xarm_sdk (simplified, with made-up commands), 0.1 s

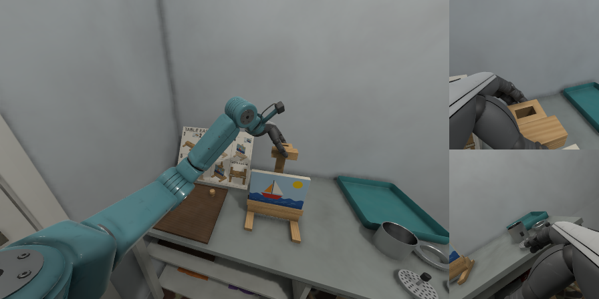R 412 -289 84, 34 90 -27, 94 -32 9, 96, tips 15 -12 123, 21 106 124, 4 106 125. L 680 183 313, 26 -60 -76, -92 -39 0, 66, tips 15 -4 125, 21 -85 126, 4 -86 125. Base. Head 38 26. Camera 187 56 535, 71 55 -44, 61 -79 0
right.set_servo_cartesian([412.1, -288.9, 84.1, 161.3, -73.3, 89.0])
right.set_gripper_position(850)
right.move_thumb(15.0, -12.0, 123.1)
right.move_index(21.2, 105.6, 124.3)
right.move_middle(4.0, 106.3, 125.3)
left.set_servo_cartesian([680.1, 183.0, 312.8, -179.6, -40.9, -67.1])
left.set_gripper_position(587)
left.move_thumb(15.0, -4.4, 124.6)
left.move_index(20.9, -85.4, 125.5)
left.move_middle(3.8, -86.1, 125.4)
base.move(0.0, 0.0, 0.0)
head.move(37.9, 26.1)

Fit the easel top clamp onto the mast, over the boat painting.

left.set_servo_cartesian([680.1, 183.0, 301.8, -179.6, -40.9, -67.1])
left.set_gripper_position(459)
left.move_thumb(15.9, -29.4, 122.7)
left.move_index(20.4, -69.0, 124.2)
left.move_middle(4.0, -77.3, 124.3)
base.move(0.1, -0.1, 0.0)
head.move(37.8, 26.2)
